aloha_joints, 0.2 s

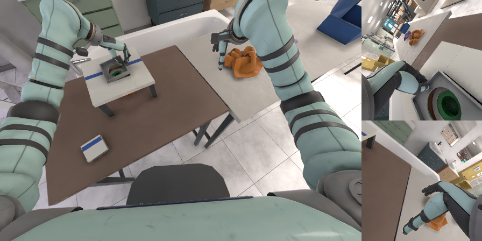R joints 61 41 -22 114 94 -140 101, 541 -168 1010, 0 0 -100, 100 0 0, 81, tips 13 -10 103, 18 89 104, 3 90 105. L joints 61 40 -16 76 107 -106 -8, 612 206 946, 6 4 -100, -36 93 1, 0, tips 14 -33 105, 18 -44 106, 4 -44 104. Torso joints 208. Base. Camera 150 -4 1308, 43 -4 -90, -6 -100 1
[1.072, 0.702, -0.283, 1.334, 1.869, -1.857, -0.144, 0.00, 0.014, -0.033, 0.105, 0.018, -0.044, 0.106, 0.004, -0.044, 0.104, 1.072, 0.708, -0.377, 1.983, 1.633, -2.436, 1.771, 1.00, 0.013, -0.010, 0.103, 0.018, 0.089, 0.104, 0.003, 0.090, 0.105, 0.208, 0.000, 0.000, 0.000]

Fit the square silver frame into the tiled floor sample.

[1.087, 0.697, -0.292, 1.279, 1.916, -1.882, -0.141, 0.00, 0.020, -0.066, 0.086, 0.016, -0.021, 0.093, 0.004, -0.037, 0.100, 1.071, 0.707, -0.377, 1.981, 1.631, -2.435, 1.768, 1.00, 0.013, -0.010, 0.103, 0.018, 0.089, 0.104, 0.003, 0.090, 0.105, 0.208, 0.000, 0.000, 0.000]
